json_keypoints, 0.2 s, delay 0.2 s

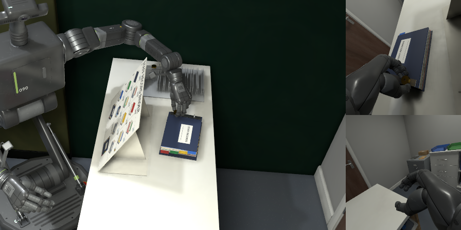R 588 -207 201, 46 71 -53, 89 -35 29, 35, tips 15 22 124, 24 72 125, 7 72 125, -10 40 66, -21 39 60. L 389 499 57, 0 0 -100, -99 16 0, 19, tips 15 -29 125, 24 -64 125, 6 -63 126, -10 -41 66, -22 -39 60. Base. Camera 1427 -524 1383, -53 51 -68, 63 77 9
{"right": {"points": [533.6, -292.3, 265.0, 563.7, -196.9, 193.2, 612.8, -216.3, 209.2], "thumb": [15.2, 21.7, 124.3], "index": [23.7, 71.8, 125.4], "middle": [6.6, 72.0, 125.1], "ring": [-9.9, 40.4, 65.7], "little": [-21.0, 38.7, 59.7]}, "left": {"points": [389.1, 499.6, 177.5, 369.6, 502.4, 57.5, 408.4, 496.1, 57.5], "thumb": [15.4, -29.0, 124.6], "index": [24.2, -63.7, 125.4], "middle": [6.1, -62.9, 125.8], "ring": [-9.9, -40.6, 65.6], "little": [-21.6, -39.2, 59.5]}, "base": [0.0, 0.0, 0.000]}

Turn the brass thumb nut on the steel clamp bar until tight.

{"right": {"points": [533.6, -292.0, 265.0, 563.9, -196.6, 193.4, 612.8, -216.0, 209.3], "thumb": [15.3, 21.8, 124.3], "index": [23.5, 72.1, 125.4], "middle": [6.6, 72.4, 125.1], "ring": [-9.9, 40.9, 64.8], "little": [-20.7, 38.6, 59.8]}, "left": {"points": [389.7, 500.0, 176.9, 380.6, 505.2, 56.9, 398.0, 494.1, 56.9], "thumb": [17.8, -54.5, 115.3], "index": [22.1, -52.2, 121.4], "middle": [6.1, -51.3, 120.4], "ring": [-9.9, -40.6, 62.6], "little": [-20.6, -39.2, 56.5]}, "base": [0.1, 0.0, 0.000]}
